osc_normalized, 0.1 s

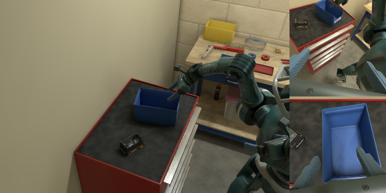R 335 -511 192, 55 -31 -77, -46 -89 3, 73. L 291 70 418, -4 -78 -62, -100 5 -1, 110. Camera 913 518 1153, -30 -71 -64, -93 37 2

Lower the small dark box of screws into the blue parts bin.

[0.135, 0.064, 0.001, 0.004, 0.018, 0.088, -0.55, 0.000, 0.000, 0.000, 0.000, 0.000, 0.000, -1.00]
